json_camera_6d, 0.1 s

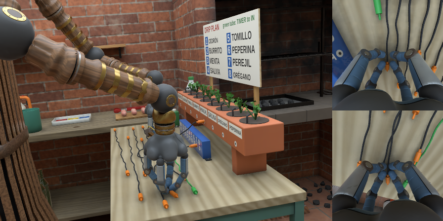R 2 235 927, 3 96 29, 97 4 -25, 15, tips 0 -18 179, 18 0 179, 0 17 179, -19 0 179. L -30 122 1488, 9 98 20, -66 21 -72, 26, tips 0 22 179, 23 0 179, -1 -23 179, -23 0 179. Base. Camera 434, -9 -98 -20
{"right": {"position": [0.002, 0.235, 0.927], "rotation": [0.252, -0.287, 0.924, 0.967, 0.044, -0.250], "gripper": 0.015, "thumb": [0.000, -0.018, 0.179], "index": [0.018, 0.000, 0.179], "middle": [0.000, 0.017, 0.179], "ring": [-0.019, 0.000, 0.179]}, "left": {"position": [-0.030, 0.122, 1.488], "rotation": [0.749, 0.069, -0.659, -0.657, 0.208, -0.725], "gripper": 0.026, "thumb": [0.000, 0.022, 0.179], "index": [0.023, 0.000, 0.179], "middle": [-0.001, -0.023, 0.179], "ring": [-0.023, 0.000, 0.179]}, "base": [0.000, 0.000, 0.000]}

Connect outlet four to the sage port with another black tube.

{"right": {"position": [0.002, 0.240, 0.928], "rotation": [0.255, -0.231, 0.939, 0.964, -0.016, -0.266], "gripper": 0.006, "thumb": [0.000, -0.012, 0.176], "index": [0.010, 0.000, 0.175], "middle": [0.000, 0.010, 0.175], "ring": [-0.012, 0.000, 0.175]}, "left": {"position": [-0.030, 0.126, 1.489], "rotation": [0.749, 0.069, -0.658, -0.656, 0.208, -0.725], "gripper": 0.026, "thumb": [0.000, 0.022, 0.179], "index": [0.022, 0.000, 0.179], "middle": [0.000, -0.024, 0.179], "ring": [-0.023, 0.000, 0.179]}, "base": [0.000, 0.000, 0.000]}
